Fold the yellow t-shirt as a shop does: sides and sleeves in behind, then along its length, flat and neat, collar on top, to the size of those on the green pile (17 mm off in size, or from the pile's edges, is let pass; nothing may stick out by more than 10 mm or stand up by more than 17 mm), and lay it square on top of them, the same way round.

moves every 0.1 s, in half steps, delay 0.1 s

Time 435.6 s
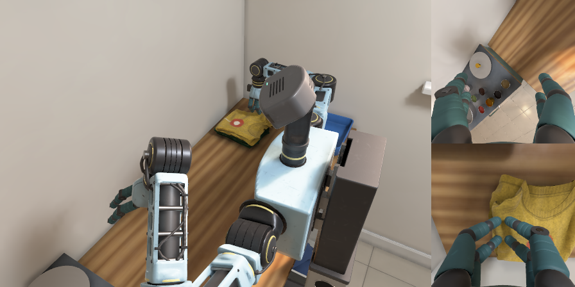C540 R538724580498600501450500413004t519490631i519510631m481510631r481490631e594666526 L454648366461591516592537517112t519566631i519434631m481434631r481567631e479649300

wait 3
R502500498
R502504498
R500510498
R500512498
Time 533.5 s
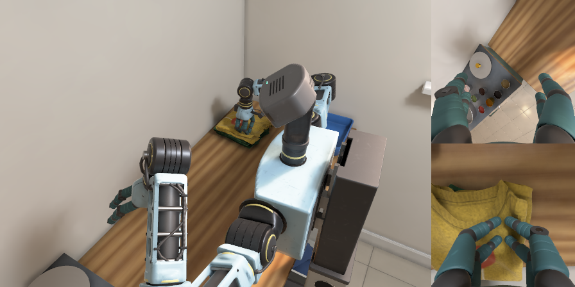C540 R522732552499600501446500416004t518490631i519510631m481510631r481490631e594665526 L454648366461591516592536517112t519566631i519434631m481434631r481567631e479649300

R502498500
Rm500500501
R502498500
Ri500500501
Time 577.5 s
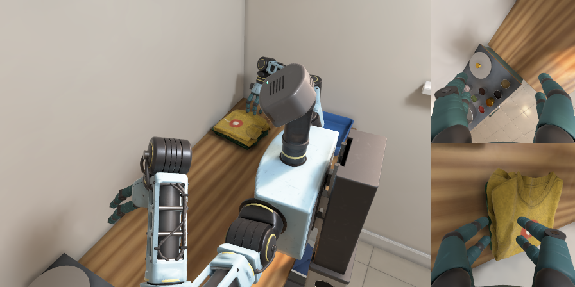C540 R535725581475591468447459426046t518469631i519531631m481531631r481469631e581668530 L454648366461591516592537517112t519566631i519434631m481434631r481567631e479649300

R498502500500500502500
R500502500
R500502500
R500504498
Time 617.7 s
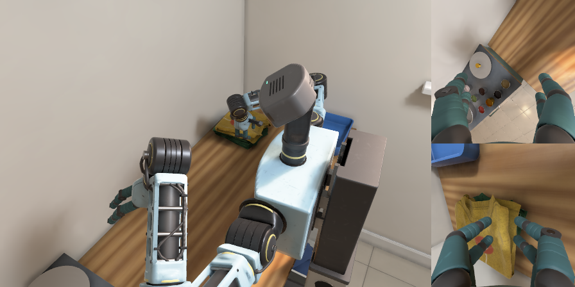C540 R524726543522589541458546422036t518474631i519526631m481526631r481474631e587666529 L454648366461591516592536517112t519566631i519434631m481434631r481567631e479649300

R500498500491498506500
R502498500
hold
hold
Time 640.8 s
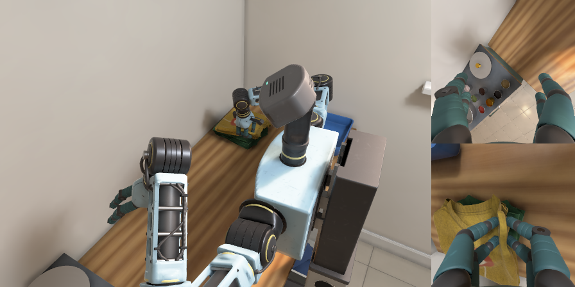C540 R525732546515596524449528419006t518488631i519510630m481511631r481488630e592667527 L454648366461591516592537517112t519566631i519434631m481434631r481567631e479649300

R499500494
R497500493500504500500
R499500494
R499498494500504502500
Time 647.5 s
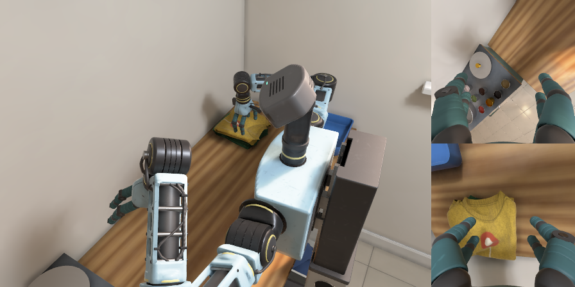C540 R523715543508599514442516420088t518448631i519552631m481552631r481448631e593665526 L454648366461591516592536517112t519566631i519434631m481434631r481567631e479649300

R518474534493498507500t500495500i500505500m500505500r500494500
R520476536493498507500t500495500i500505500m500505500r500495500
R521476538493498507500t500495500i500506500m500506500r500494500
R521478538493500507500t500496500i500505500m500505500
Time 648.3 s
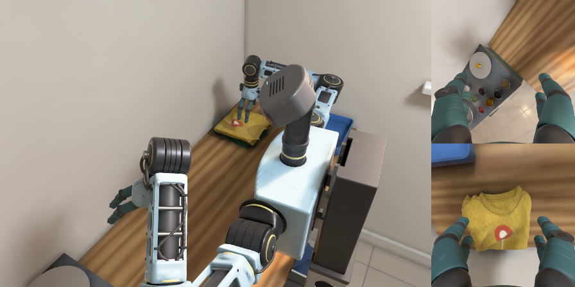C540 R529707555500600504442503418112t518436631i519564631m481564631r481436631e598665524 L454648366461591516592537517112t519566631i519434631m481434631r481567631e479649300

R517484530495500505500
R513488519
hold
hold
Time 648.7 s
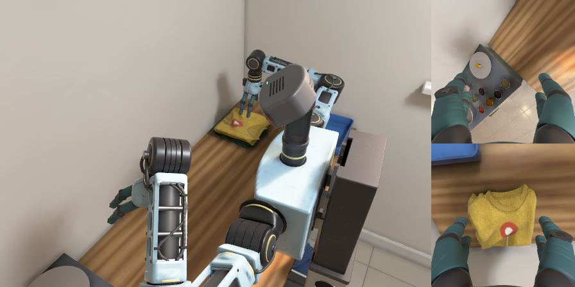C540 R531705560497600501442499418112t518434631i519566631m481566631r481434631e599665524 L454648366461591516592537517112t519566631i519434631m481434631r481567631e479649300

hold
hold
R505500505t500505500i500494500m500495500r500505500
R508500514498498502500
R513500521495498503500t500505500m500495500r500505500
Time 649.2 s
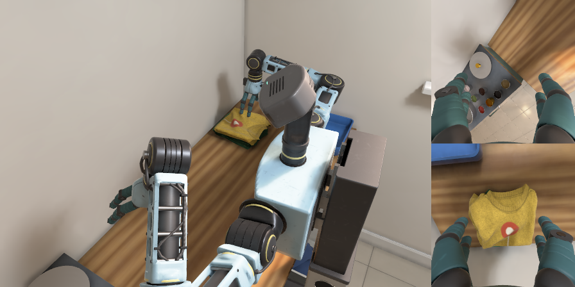C540 R531705561497600502442500418111t518437631i519563631m481564631r481436631e599665524 L454648366461591516592537517112t519566631i519434631m481434631r481567631e479649300

R514502525493498505500t500504500i500496500m500496500r500505500
R517504530491500506500t500505501i500492502m500493502r500507502
R518508534490500508500t500515502i500476503m500477503r500523503
R520510536490500508500t500504500i500493501m500493501r500507501
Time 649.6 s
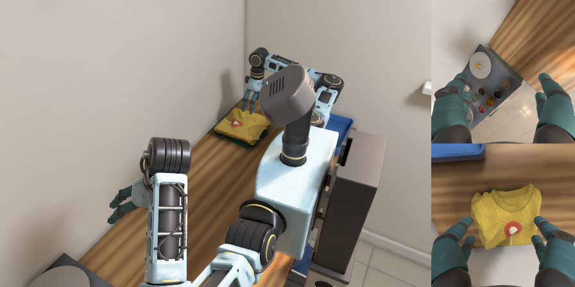C540 R534705565494600497443494418098t518443632i519556632m481557632r481443632e598665524 L454648366461591516592537517112t519566631i519434631m481434631r481567631e479649300

R519512538490498508500t500511501i500483501m500483501r500517501
R521514538488498508500t500492498i500512497m500511497r500489497
R521516538488498510500i500512498
R521520538488498510500
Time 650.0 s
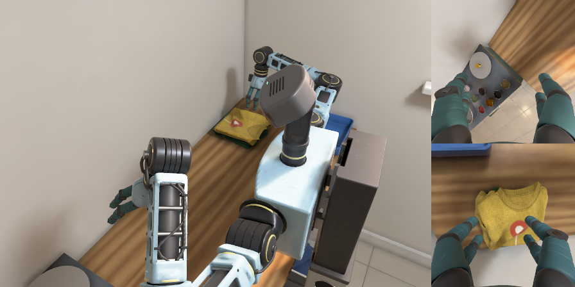C540 R537708572489599489444485418083t518448632i519547633m481548633r481452633e597665524 L454648366461591516592537517112t519566631i519434631m481434631r481567631e479649300

R520522536488498510500
R518524534486498510500
R517526530486498510500
R517528528488500508500
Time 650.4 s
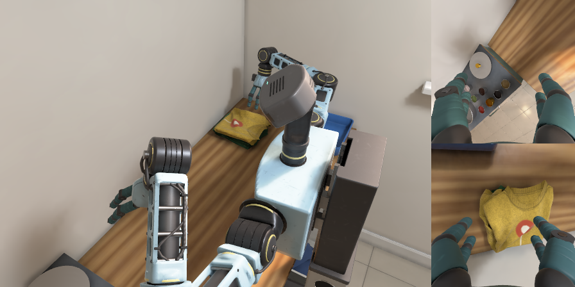C540 R540712578483597481447475419099t518442631i519557631m481557631r481443631e594665526 L454648366461591516592537517112t519566631i519434631m481434631r481567631e479649300

R516528523490500508500
R515530519491500506500
R513534517493500507500
R511536516493500505500
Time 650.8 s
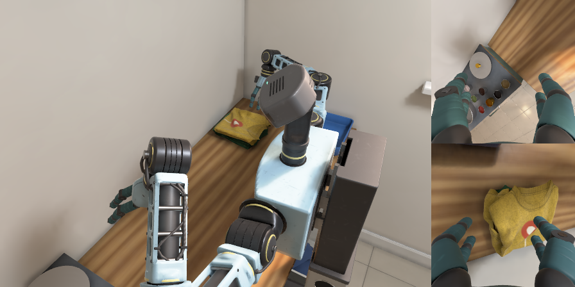C540 R542717582479594474448467421099t518442631i519557631m481558631r481442631e589665528 L454648366461591516592537517112t519566631i519434631m481434631r481567631e479649300

R510538514493500505500
R508538512495500505500
R508538510495500503500
R507534507495500503500
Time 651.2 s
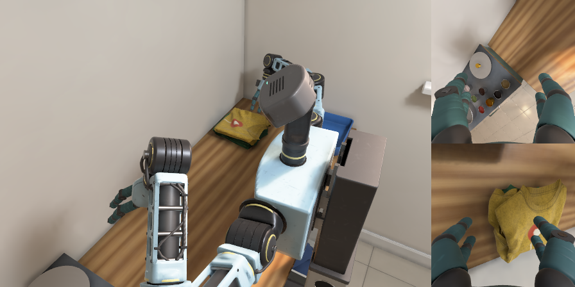C540 R543724585476592470450462423099t518442631i519557631m481558631r481442631e584666529 L454648366461591516592537517112t519566631i519434631m481434631r481567631e479649300

R505530505
R504526503497500504500
R502520500
R502512500498500502500
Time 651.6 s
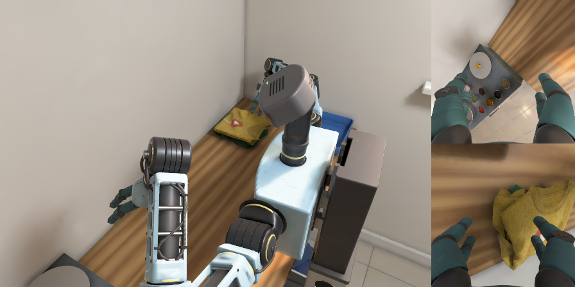C540 R544729586474591468451459423099t518442631i519557631m481558631r481442631e580668531 L454648366461591516592537517112t519566631i519434631m481434631r481567631e479649300

hold
hold
hold
hold
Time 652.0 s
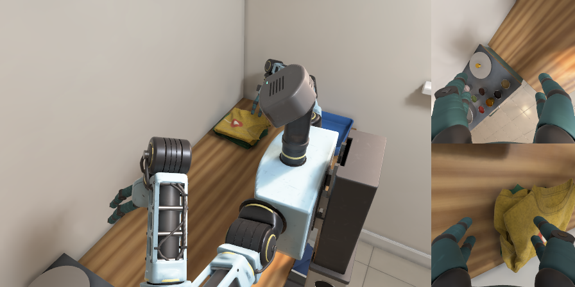C540 R544731586474591467451458424099t518442631i519557631m481558631r481442631e578669531 L454648366461591516592537517112t519566631i519434631m481434631r481567631e479649300

hold
hold
hold
R501498496
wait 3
R501500494502502500500
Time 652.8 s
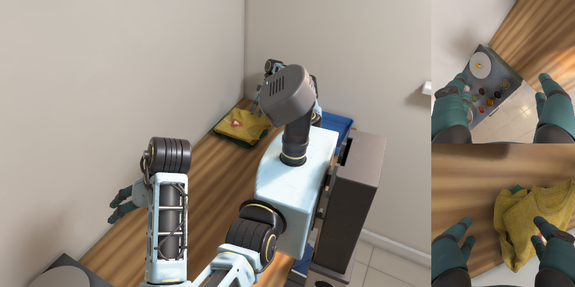C540 R544731586474591467451458424099t518442631i519557631m481558631r481442631e578669531 L454648366461591516592537517112t519566631i519434631m481434631r481567631e479649300

R500504488502504500500
R501508484502506502500
R503508482502508502500
R503508482500508502500
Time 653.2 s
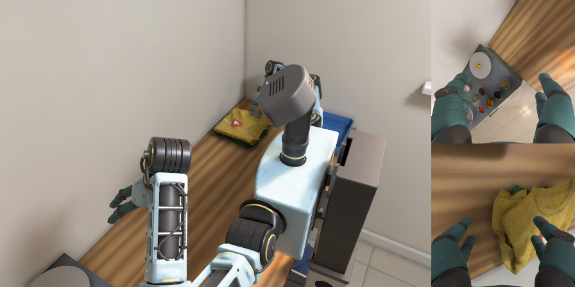C540 R544732584473591468449458425099t518442631i519557631m481558631r481442631e582668530 L454648366461591516592537517112t519566631i519434631m481434631r481567631e479649300

R501508482500508502500
R499508482502510502500
R499508482502510502500
R499506482502510502500
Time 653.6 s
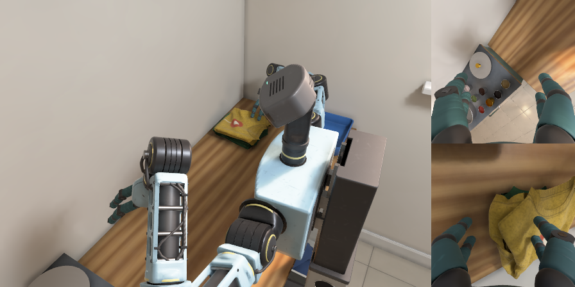C540 R544733581470591470445458427099t518442631i519557631m481558631r481442631e587668528 L454648366461591516592537517112t519566631i519434631m481434631r481567631e479649300

R498504479502508502500
R496502479502508502500
R496502479
R495500481500504502500
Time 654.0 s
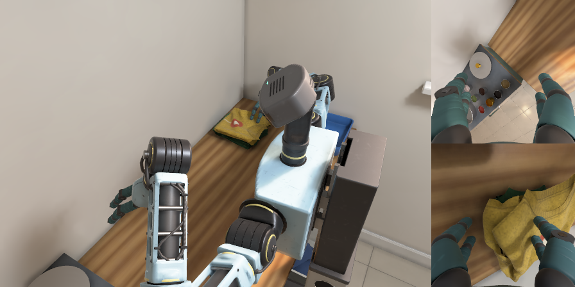C540 R543735578468591473442458430099t518442631i519557631m481558631r481442631e593667526 L454648366461591516592537517112t519566631i519434631m481434631r481567631e479649300

R494500479
R492500478
R492500478
R491500480
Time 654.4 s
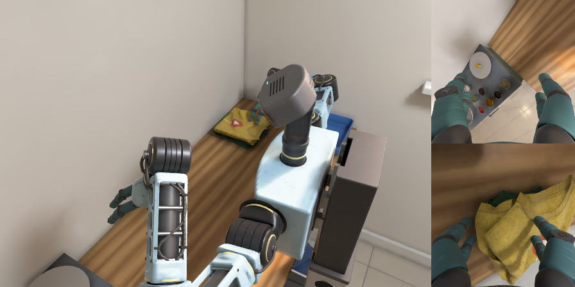C540 R542735575467590473442458430099t518442631i519557631m481558631r481442631e596666525 L454648366461591516592537517112t519566631i519434631m481434631r481567631e479649300

R493498481
R493498484
R494494487
R496490489
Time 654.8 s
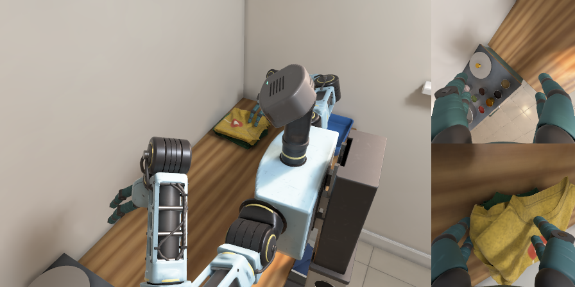C540 R541735572467590473442458430099t518442631i519557631m481558631r481442631e597666524 L454648366461591516592537517112t519566631i519434631m481434631r481567631e479649300

R498486489
R497484491
R497482491
R497482493
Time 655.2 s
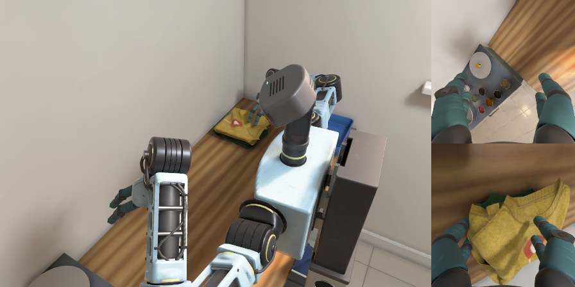C540 R540733571467590473442458431099t518442631i519557631m481558631r481442631e598665524 L454648366461591516592537517112t519566631i519434631m481434631r481567631e479649300

R497482491
R497484491
R497484491
R497484491e507506497
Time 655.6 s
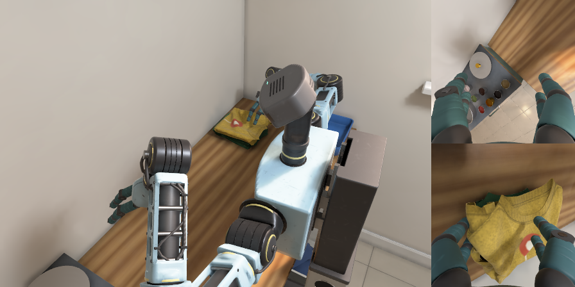C540 R539730570467590473442458430099t518442631i519557631m481558631r481442631e600665523 L454648366461591516592537517112t519566631i519434631m481434631r481567631e479649300

R497486491
R496490491
R496494491
R496496489
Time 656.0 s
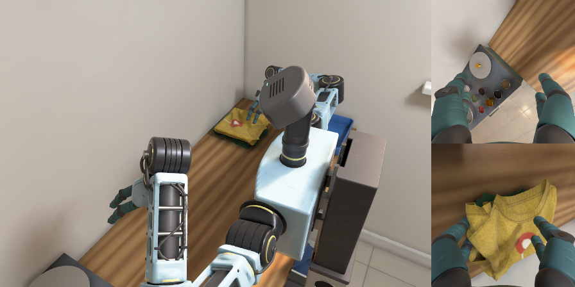C540 R539728569467590473442458431099t518442631i519557631m481558631r481442631e601666522 L454648366461591516592536517112t519566631i519434631m481434631r481567631e479649300

R496498489
R496498489
R496498489
R496496489
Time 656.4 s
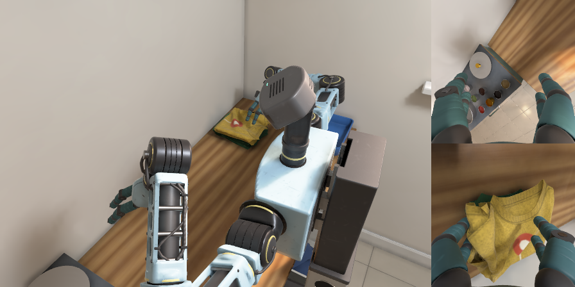C540 R538728567467590473442458430099t518442631i519557631m481558631r481442631e601665522 L454648366461591516592537517112t519566631i519434631m481434631r481567631e479649300

R496496487
R494498487
R494498487
R496498489
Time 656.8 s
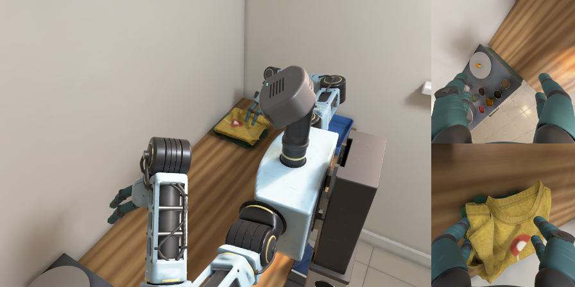C540 R537728566467590473442458430099t518442631i519557631m481558631r481442631e602665522 L454648366461591516592537517112t519566631i519434631m481434631r481567631e479649300

R496498487
R496498487
R496498489
R496498491
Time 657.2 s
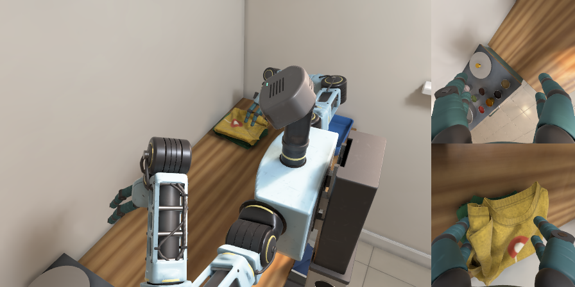C540 R536728564467590473442458431099t518442631i519557631m481558631r481442631e603665521 L454648366461591516592537517112t519566631i519434631m481434631r481567631e479649300

hold
hold
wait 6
R502498500
R504498503
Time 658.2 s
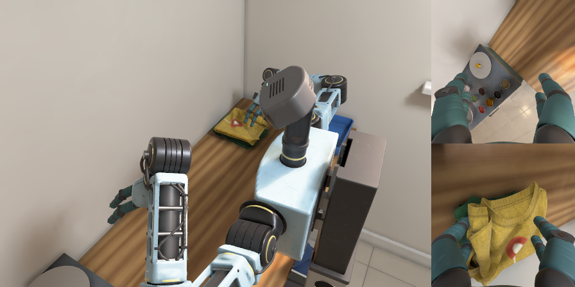C540 R535728563467590473442458431099t518442631i519557631m481558631r481442631e603665521 L454648366461591516592537517112t519566631i519434631m481434631r481567631e479649300

R506498503
R505500505
R505500505
R507500507
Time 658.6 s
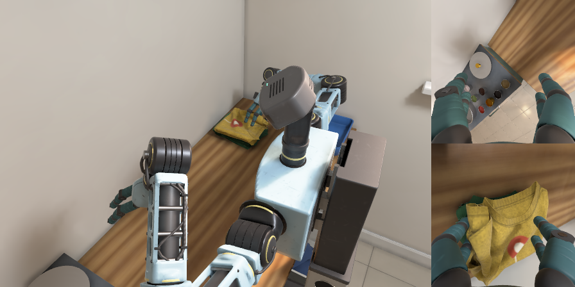C540 R536728564467590473442458431099t518442631i519557631m481558631r481442631e603665521 L454648366461591516592537517112t519566631i519434631m481434631r481567631e479649300

R507498507
R508498510
R508498510
R508500512
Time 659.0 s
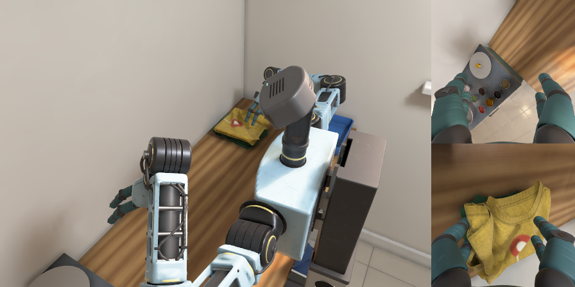C540 R537728566467590473442458431099t518442631i519557631m481558631r481442631e602665522 L454648366461591516592537517112t519566631i519434631m481434631r481567631e479649300

R510500512
R510500512
R510500514
R510500514
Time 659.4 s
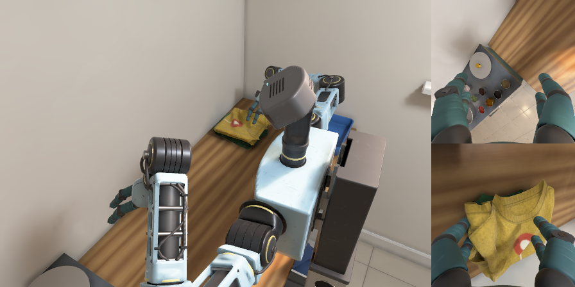C540 R538728568467590473442458431099t518442631i519557631m481558631r481442631e601665522 L454648366461591516592537517112t519566631i519434631m481434631r481567631e479649300

R511500516
R511500516
R511498516500498498500
R509498518500496498500
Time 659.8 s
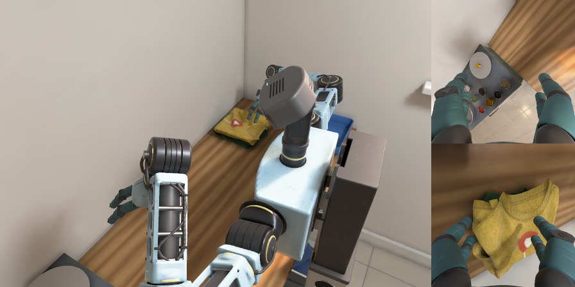C540 R540729571467590473442458431099t518442631i519557631m481558631r481442631e600666523 L454648366461591516592537517112t519566631i519434631m481434631r481567631e479649300

R507500519500494498500
R504500521498494498500
R502500523498494498500
R500500524498494498500
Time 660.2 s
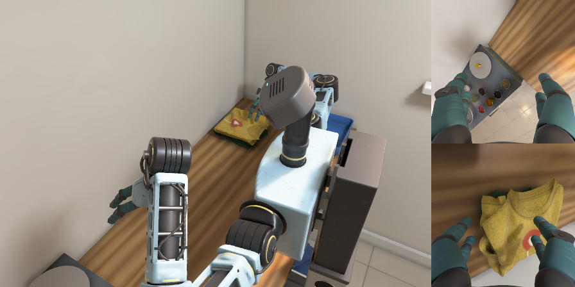C540 R541729575469590471444458429099t518442631i519557631m481558631r481442631e596666525 L454648366461591516592537517112t519566631i519434631m481434631r481567631e479649300

R500500524500494498500
R500500524500494498500
R500500522500494498500e463500514
R498500520500494498500e463500514
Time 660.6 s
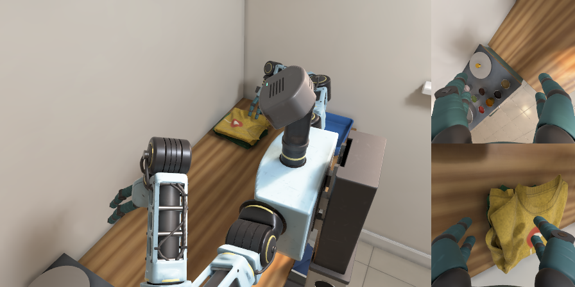C540 R541729579471591469446458427099t518442631i519557631m481558631r481442631e590667528 L454648366461591516592537517112t519566631i519434631m481434631r481567631e479649300

R499500518e465500512
R497500514500496500500e470502509
R498498510e481502507
Re489500506
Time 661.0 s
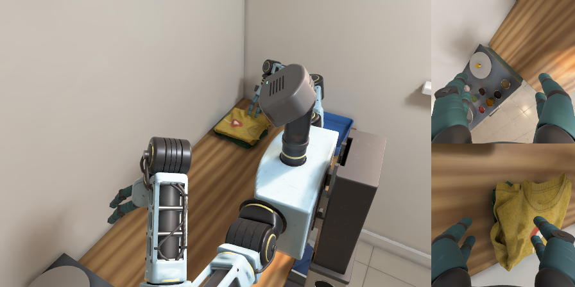C540 R540729582472591468448458426099t518442631i519557631m481558631r481442631e584667530 L454648366461591516591537517112t519566631i519434631m481434631r481567631e479649300

hold
hold
hold
hold
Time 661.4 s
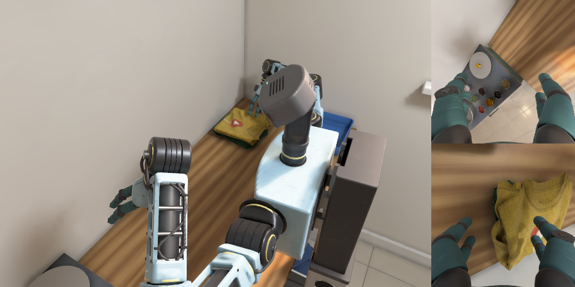C540 R540729583472591468448458426099t518442631i519557631m481558631r481442631e583668530 L454648366461591516592537517112t519566631i519434631m481434631r481567631e479649300

hold
R494502501
R487504504500500498500
R481506505
R479506506
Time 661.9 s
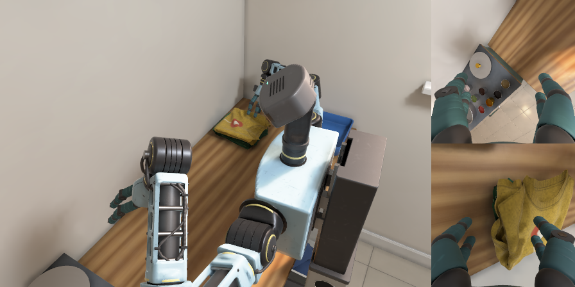C540 R539730584473591468448458426099t518442631i519557631m481558631r481442631e581668530 L454648366461591516592537517112t519566631i519434631m481434631r481567631e479649300

R479506504
R479506504
R479506502498500500500
R480504500
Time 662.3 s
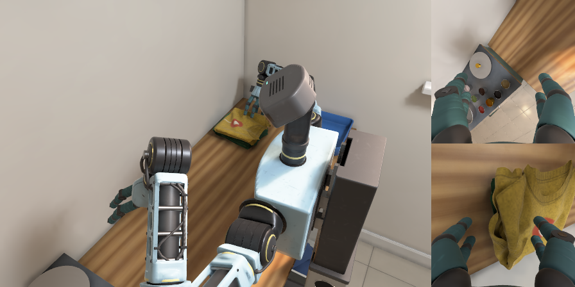C540 R535731585473591468448458426099t518442631i519557631m481558631r481442631e576669531 L454648366461591516592537517112t519566631i519434631m481434631r481567631e479649300

R482502499
R484502497500500498500
R487500496
R489500494
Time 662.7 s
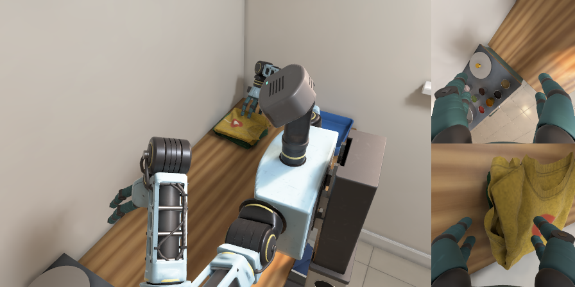C540 R532732585474591467447458426099t518442631i519557631m481558631r481442631e572670532 L454648366461591516592537517112t519566631i519434631m481434631r481567631e479649300

R492498490
R494498489
R494496487
R494496487
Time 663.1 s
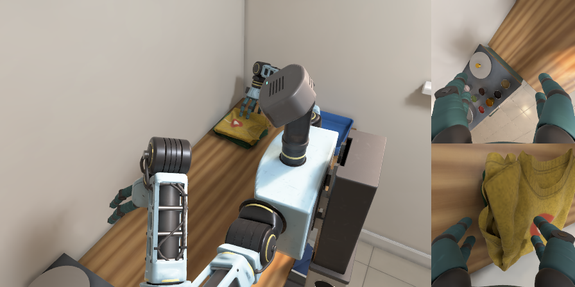C540 R530732584474591467447458426099t518442631i519557631m481558631r481442631e573669532 L454648366461591516592537517112t519566631i519434631m481434631r481567631e479649300

R492496486
R492496486
R492492486
R494490487
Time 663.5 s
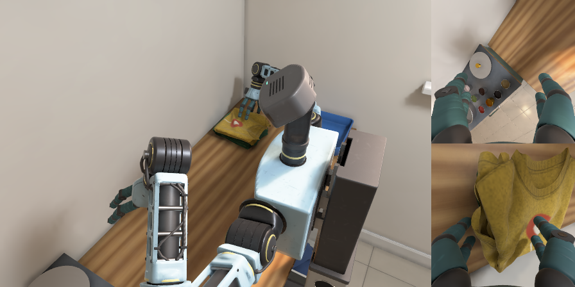C540 R529732582474591467447458426099t518442631i519557631m481558631r481442631e575669531 L454648366461591516592537517112t519566631i519434631m481434631r481567631e479649300

R494488487
R494486487
R494488487
R494490487
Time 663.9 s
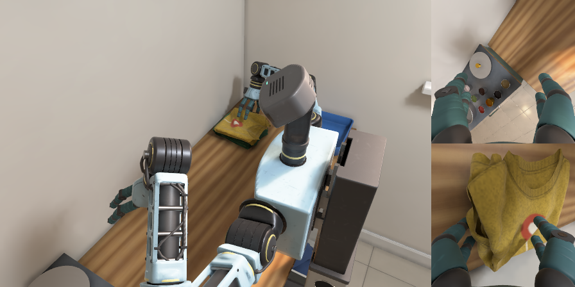C540 R528730580474591467447458426099t518442631i519557631m481558631r481442631e577668531 L454648366461591516592537517112t519566631i519434631m481434631r481567631e479649300

R494492487
R494492487
R493494484
R495496485
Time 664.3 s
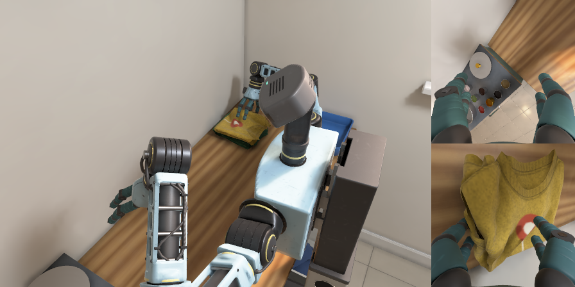C540 R527729578474591467447458426099t518442631i519557631m481558631r481442631e579668531 L454648366461591516592537517112t519566631i519434631m481434631r481567631e479649300

R494496487
R496496487
R496494489
R496494489
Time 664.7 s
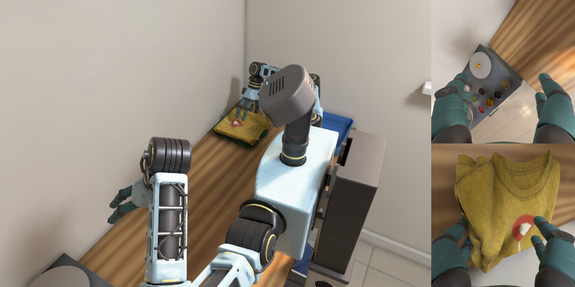C540 R526728576474591467447458426099t518442631i519557631m481558631r481442631e581667530 L454648366461591516592537517112t519566631i519434631m481434631r481567631e479649300

R497492491
R499490494
R499490494
R499490494
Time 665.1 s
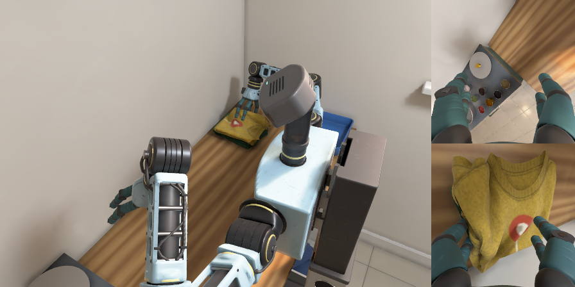C540 R525727575474591467447458426099t518442631i519557631m481558631r481442631e582667530 L454648366461591516592537517112t519566631i519434631m481434631r481567631e479649300

R499492494
R499494496
R499496496
R499498496
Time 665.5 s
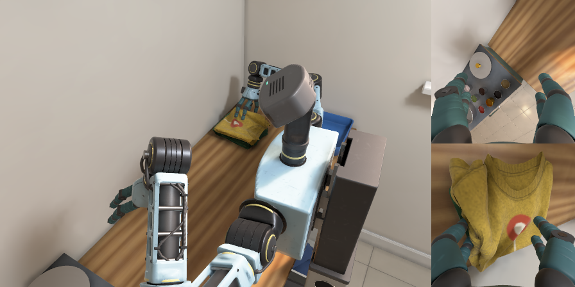C540 R525726574474591467447458426099t518442631i519557631m481558631r481442631e582667530 L454648366461591516592537517112t519566631i519434631m481434631r481567631e479649300

R499500494
R499502494
R499504494
R499506496
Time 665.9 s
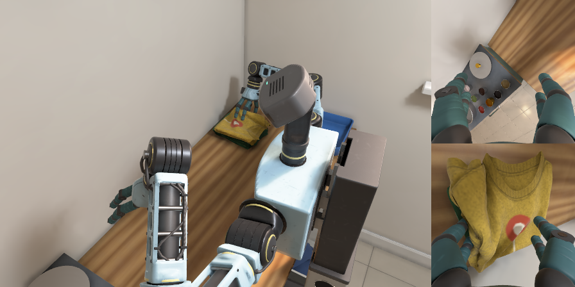C540 R524726573474591467447458426099t518442631i519557631m481558631r481442631e583667530 L454648366461591516592537517112t519566631i519434631m481434631r481567631e479649300

hold
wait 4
R502498498
R502498500
R504500503
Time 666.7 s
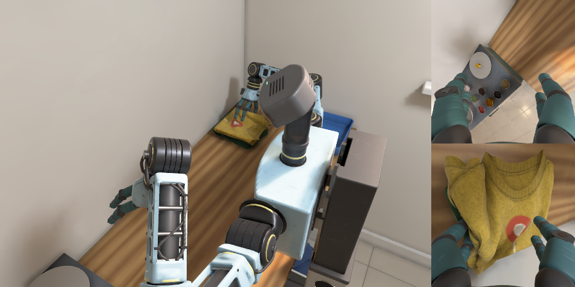C540 R524727573474591467447458426099t518442631i519557631m481558631r481442631e583667530 L454648366461591516592537517112t519566631i519434631m481434631r481567631e479649300

R504500503
R506500503
R505498505
R507498507
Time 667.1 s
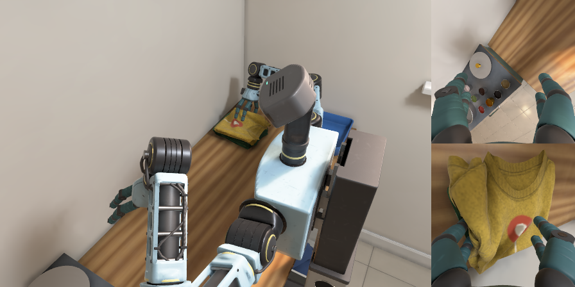C540 R524728574474591467447458426099t518442631i519557631m481558631r481442631e582667530 L454648366461591516592537517112t519566631i519434631m481434631r481567631e479649300

R506500509
R508500510
R508500512
R508498512
